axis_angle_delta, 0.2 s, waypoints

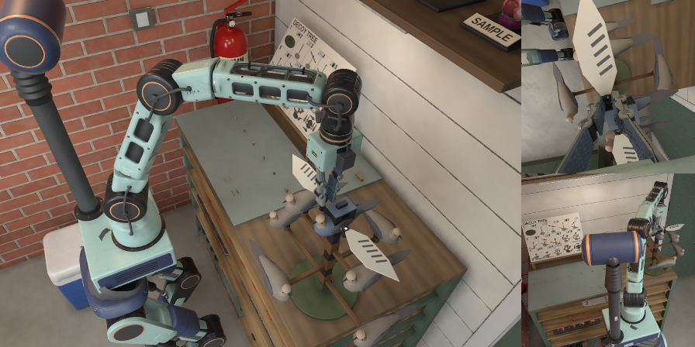R 442 -287 376, 1 0 -100, 100 6 1, 15. Base. Camera 35 -785 1092, 30 63 -72, 90 -43 0

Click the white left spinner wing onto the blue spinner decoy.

position: 0.0 0.1 -1.3; rotation: -0.61 -0.71 -0.35 0.1; gripper: 0.0
base: 0.0 0.0 0.0
